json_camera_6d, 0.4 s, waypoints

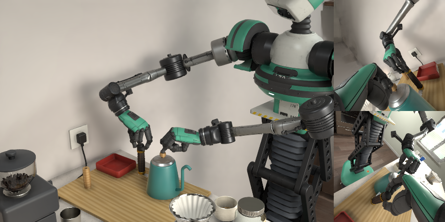R -98 124 1464, 1 93 37, 91 15 -40, 25, tips 15 27 125, 23 69 126, 6 65 125, -10 43 56, -22 41 51. L -7 138 1399, -64 70 32, 77 61 18, 0, tips 21 -44 80, 17 -51 125, 6 -44 75, -10 -40 66, -22 -39 60. Base. Camera 811, -1 -93 -37
{"right": {"position": [-0.098, 0.124, 1.464], "rotation": [0.424, -0.341, 0.839, 0.905, 0.152, -0.397], "gripper": 0.025, "thumb": [0.015, 0.027, 0.125], "index": [0.023, 0.069, 0.126], "middle": [0.006, 0.065, 0.125], "ring": [-0.010, 0.043, 0.056], "little": [-0.022, 0.041, 0.051]}, "left": {"position": [-0.007, 0.138, 1.399], "rotation": [0.068, -0.362, 0.929, 0.768, 0.614, 0.183], "gripper": 0.000, "thumb": [0.021, -0.044, 0.080], "index": [0.017, -0.051, 0.125], "middle": [0.006, -0.044, 0.075], "ring": [-0.010, -0.040, 0.066], "little": [-0.022, -0.039, 0.060]}, "base": [0.000, 0.000, 0.000]}

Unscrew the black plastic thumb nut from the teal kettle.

{"right": {"position": [-0.098, 0.124, 1.467], "rotation": [0.982, -0.086, 0.169, 0.189, 0.357, -0.915], "gripper": 0.029, "thumb": [0.015, 0.024, 0.125], "index": [0.024, 0.069, 0.126], "middle": [0.006, 0.068, 0.125], "ring": [-0.010, 0.041, 0.063], "little": [-0.022, 0.041, 0.057]}, "left": {"position": [-0.008, 0.146, 1.400], "rotation": [0.067, -0.362, 0.930, 0.774, 0.607, 0.180], "gripper": 0.000, "thumb": [0.021, -0.045, 0.080], "index": [0.017, -0.050, 0.124], "middle": [0.006, -0.043, 0.075], "ring": [-0.010, -0.040, 0.067], "little": [-0.022, -0.039, 0.059]}, "base": [0.000, 0.000, 0.000]}
